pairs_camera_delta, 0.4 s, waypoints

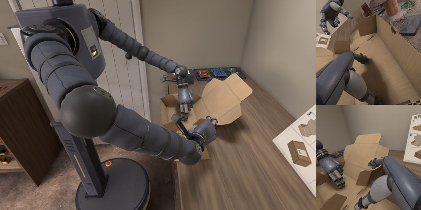R 159 87 706, -8 6 100, 88 -46 10, 96, tips 15 -12 123, 24 106 124, 7 106 125, -10 40 66, -21 39 60. L 134 42 951, 7 85 52, -8 -52 85, 96, tips 15 14 121, 24 -106 124, 6 -107 125, -10 -40 66, -21 -39 60. Base. Camera 1439, -5 -83 -55

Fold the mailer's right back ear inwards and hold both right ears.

R: position x=+10 y=-27 z=+34 rotation rx=+25.8 ry=+0.2 rz=+17.2 thumb thumb_x=+0 thumb_y=+1 thumb_z=+0 middle middle_x=+0 middle_y=+0 middle_z=+0 ring ring_x=+0 ring_y=+0 ring_z=+1 little little_x=+0 little_y=+0 little_z=+0 | L: position x=+1 y=+15 z=+12 rotation rx=+1.1 ry=-0.8 rz=+0.3 grip=-6 thumb thumb_x=-1 thumb_y=-8 thumb_z=+2 index index_x=+0 index_y=+0 index_z=+0 middle middle_x=-2 middle_y=-1 middle_z=+2 ring ring_x=+0 ring_y=+0 ring_z=+0 little little_x=+0 little_y=+0 little_z=+0 | base forward=+0 left=+0 turn_left=+0.0
